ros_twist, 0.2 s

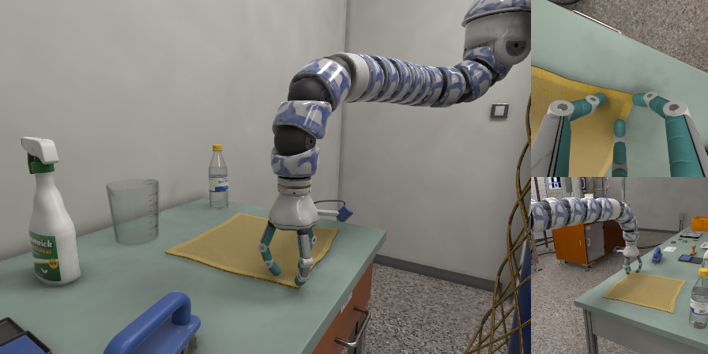R 844 119 875, 0 0 -100, 81 59 0, 44, tips 0 -30 147, 26 15 146, -26 15 146. Camera 1005 624 1156, -21 -96 -19, -98 21 0

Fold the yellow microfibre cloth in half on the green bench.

twist: {linear: {x: -0.004, y: 0.001, z: -0.042}, angular: {x: 0.00, y: 0.00, z: 0.00}}
gripper: {position: 0.044}
thumb: {thumb_x: 0.000, thumb_y: 0.000, thumb_z: 0.000}
index: {index_x: 0.000, index_y: 0.000, index_z: 0.000}
middle: {middle_x: 0.000, middle_y: 0.000, middle_z: 0.000}
